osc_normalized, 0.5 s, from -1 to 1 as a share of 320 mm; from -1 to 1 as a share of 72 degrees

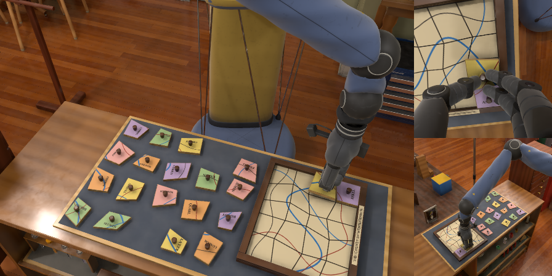R 758 115 864, 0 0 -100, -84 54 0, 4, tips 0 -15 177, 15 13 178, -15 11 177. Base. Camera 1330 -194 1646, -68 1 -74, 1 100 0

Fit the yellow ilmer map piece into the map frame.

[-0.006, 0.004, -0.023, 0.001, 0.001, 0.008, 0.99, 0.000, 0.000, 0.000, 0.000, 0.000, 0.000, 0.000, 0.000, 0.000, 0.000, 0.000, 0.000]
